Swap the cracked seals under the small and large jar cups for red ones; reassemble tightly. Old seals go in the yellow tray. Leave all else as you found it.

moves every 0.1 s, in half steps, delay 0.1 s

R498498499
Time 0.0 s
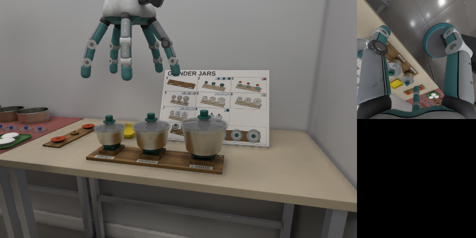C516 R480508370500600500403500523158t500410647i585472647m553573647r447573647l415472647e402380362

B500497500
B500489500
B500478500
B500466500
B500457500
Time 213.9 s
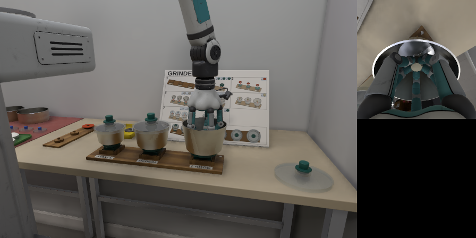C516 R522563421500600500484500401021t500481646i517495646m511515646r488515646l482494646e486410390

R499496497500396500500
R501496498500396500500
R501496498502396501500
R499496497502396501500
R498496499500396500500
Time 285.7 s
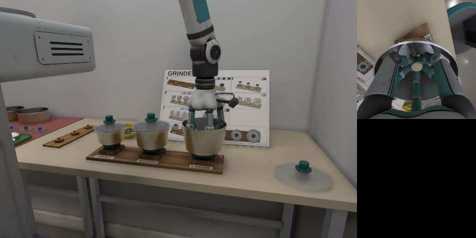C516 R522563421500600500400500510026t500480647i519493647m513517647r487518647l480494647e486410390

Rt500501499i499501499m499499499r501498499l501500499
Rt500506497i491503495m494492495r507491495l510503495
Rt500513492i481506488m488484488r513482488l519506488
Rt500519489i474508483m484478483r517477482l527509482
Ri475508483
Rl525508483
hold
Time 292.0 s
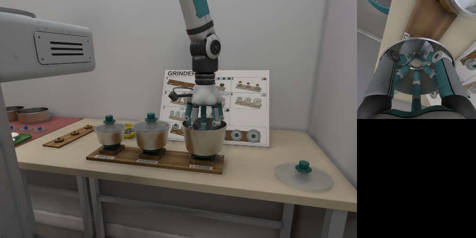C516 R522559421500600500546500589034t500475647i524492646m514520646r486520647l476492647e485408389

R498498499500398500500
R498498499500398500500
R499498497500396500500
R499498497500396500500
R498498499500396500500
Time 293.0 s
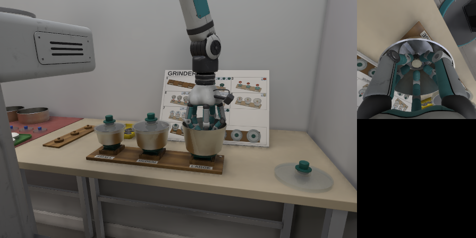C516 R522560421500600500402500518034t500475647i524492646m514520646r486520647l476492647e485408389

R498514499500482500500
R498516499
R501512498
hold
hold
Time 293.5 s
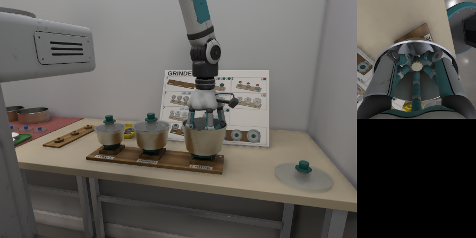C516 R522563421500600500401500510034t500475647i524492646m514520646r486520647l476492647e486410391

R498498499
hold
Rt500501500i499500500m500499500r501499500l501500500
Rt500504500i496501500m498496500r503496500l504501500
R498498499t500505500m497496500l505501500
Rt500505500i495502500m497496500r503496500l505502500
Rt500505500i495502500m497496500r500499500l505502500
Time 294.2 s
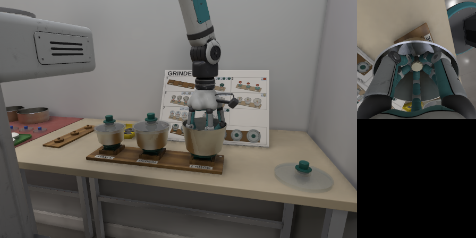C516 R522563421500600500401500510027t500479647i521493647m513517647r488517647l480493647e486410391

R498498499502524501500t500500499i495502500m499500500l505502500
R498498499500556500500t500503498i496501497m497496497r503495497l505501497
R498498499500580500500t500511494i486505491m490488491r510486491l514504491
R498500499501594498500t500518491i478507485m485480485r515479485l523507485
R499498497501602498500t500519489i475509483m483479483r516478483l525508483
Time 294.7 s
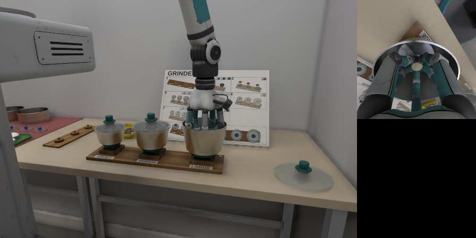C516 R522563421500600500415500553023t500481646i519494646m512516646r489515646l482494646e486410390

R498496499500604500500
R498496499500604500500r516479484
R498496499500604500500
R498496499500604500500r516480484
R498496499500604500500
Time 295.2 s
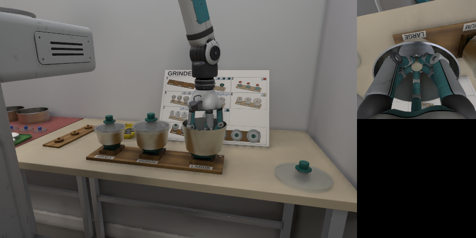C516 R522563421500600500497500600022t500481646i518494646m512515646r489515646l483494646e486410391

R498496499500602500500
R498496499500602500500
R498496499501604498500
R500496500501604498500
R500496500500604500500
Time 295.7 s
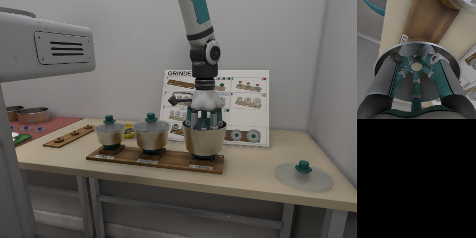C516 R522563421501600499581500559022t500481646i518494646m512515646r489515646l483494646e486410391

R500496500502604501500
R500496500501604498500
R500496500500604500500
R500496500500602500500
R500496500501604498500
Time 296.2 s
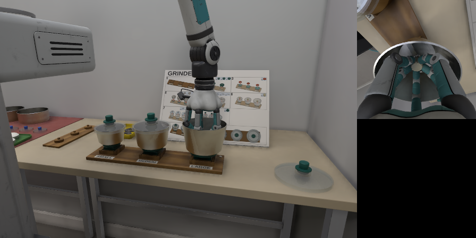C516 R522563421500600499594500466022t500481646i518494646m512515646r489515646l483494646e486410391

R500496500501604498500
R501496498500604500500
R501496498500604500500i475507484m483480484r517480484l525506483
R501496498500604500500
R501496498501604498500
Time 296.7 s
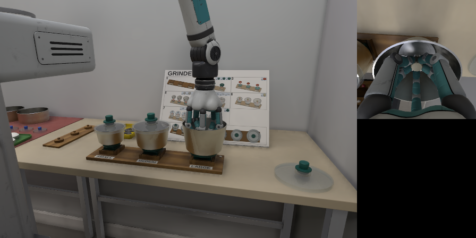C516 R522563421499600499524500403022t500481646i518494646m512515646r489515646l483494646e486411391

R501496498501602498500
R501496498500594500500
R501496498500584500500
R499496497500558500500
R499496497500524500500
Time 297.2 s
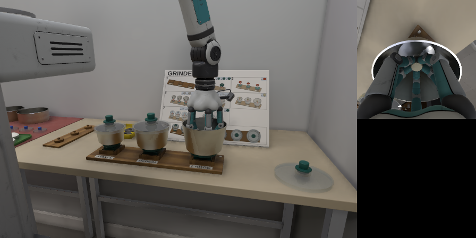C516 R522563421499600500442500418022t500482646i518494646m512515646r489515646l483494646e486410391

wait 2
Rt500513493i482506490m488486490r513486490l518505489
R499494497t500504498i494502497m496496497r504496497l506502497
R499488497t500499500i500499500m500501500r500501500l499500500
R499482497500496500500i501500500
R499478497500470500500t500500499m500500499r500500499l500500499
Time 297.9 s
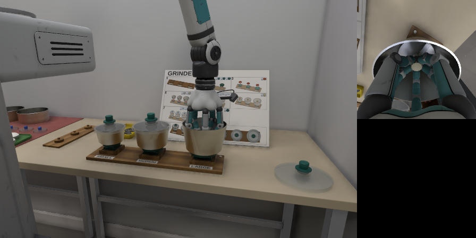C516 R522563421499600500438500422026t500480647i519494647m513517647r488517647l481494647e486409390

R498480499500438500500t500499499i501500499m500500499r500500499l500500499
R498490499500416500500t500497500i503499500m502502500r499502500l498499500
R498498499500404500500t500496500i504499500r498503500l496498500
R498500499500398500500t500497501m502503501
R498500499500396500500i502499500r499502500l497499500
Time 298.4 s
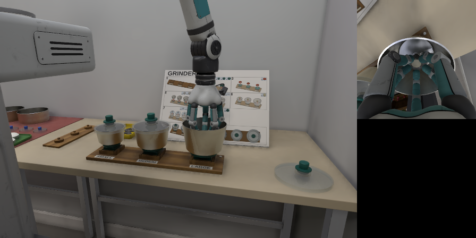C516 R522560421500600500502500400030t500477646i522493646m514518646r486518646l479493646e485408390

R497498496500396500500
R499498497500396500500t500499500
R499498497502396501500
R498498499502398501500
R498498499500398500500
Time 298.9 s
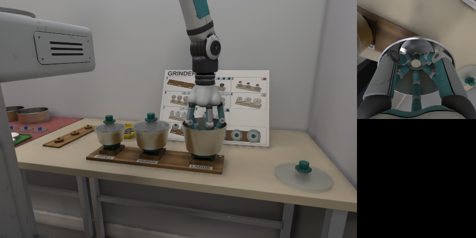C516 R522560421500600500584500446033t500475646i523492646m514520647r486520646l477492646e485408389

R498498499500396500500
R498498499500396500500
R499498497500396500500
R499498497500396500500
R499498497500398500500
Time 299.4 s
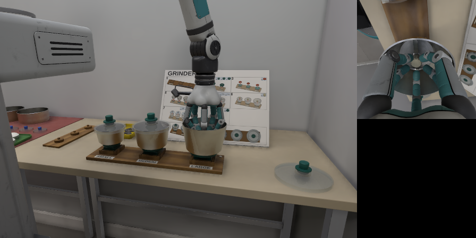C516 R522560421500600500592500540033t500475646i523492646m514520647r486520646l477492646e485408389

R498498499500398500500
R498498499500396500500
R498498499500396500500
R499498497500396500500
R499500497500396500500
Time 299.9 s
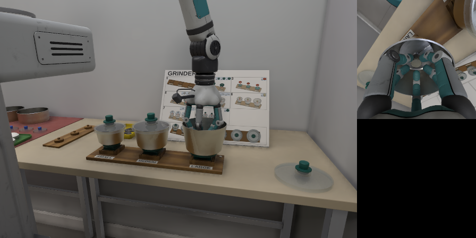C516 R522560421500600500519500598033t500475646i523492646m514520647r486520646l477492646e485408389

R498500499500398500500
R498498499500398500500
R498498499500396500500
R499498497500396500500
R498498499500398500500
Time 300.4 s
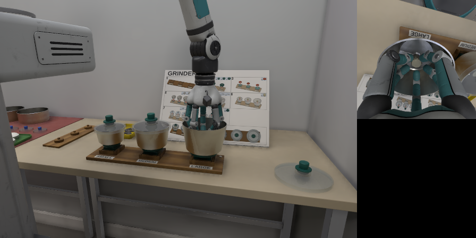C516 R522560421500600500429500570033t500475646i523492646m514520647r486520646l477492646e485408389

R500498500500408500500
R500498500502420501500
R499504497502450501500
R497512496501480498500
R499514497
